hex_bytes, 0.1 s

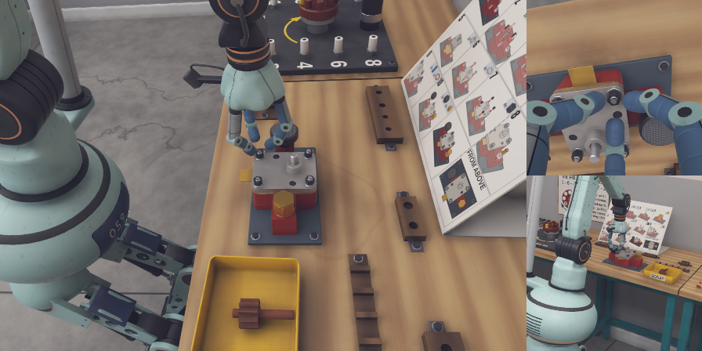R -37 442 504, 0 100 0, 66 0 75, 21, tips 0 -18 146, 16 9 147, -15 10 146. Base. Camera 1359, -5 72 69, 100 7 0

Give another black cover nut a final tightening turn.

7DE7D57E68008007B9DAD800800800800800800800800800800800800
